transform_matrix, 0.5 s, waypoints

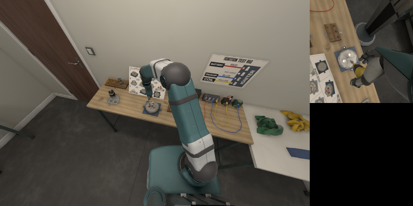R 599 238 275, 58 17 -80, -77 -22 -60, 66, tips 15 7 125, 24 87 126, 6 87 125. Base. Head 1 54. Camera 13 174 925, 59 1 -81, 2 -100 0
matrix: 0.277 -0.768 0.578 0.599 -0.961 -0.222 0.167 0.238 0.000 -0.601 -0.799 0.275; gripper: 0.066; thumb: 0.015 0.007 0.125; index: 0.024 0.087 0.126; middle: 0.006 0.087 0.125
base: 0.000 0.000 0.000
head: 0.017 0.943

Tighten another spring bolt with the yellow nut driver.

matrix: 0.285 -0.766 0.576 0.600 -0.958 -0.228 0.171 0.238 0.000 -0.601 -0.799 0.276; gripper: 0.058; thumb: 0.015 0.010 0.125; index: 0.024 0.083 0.126; middle: 0.006 0.082 0.125
head: 0.015 0.941
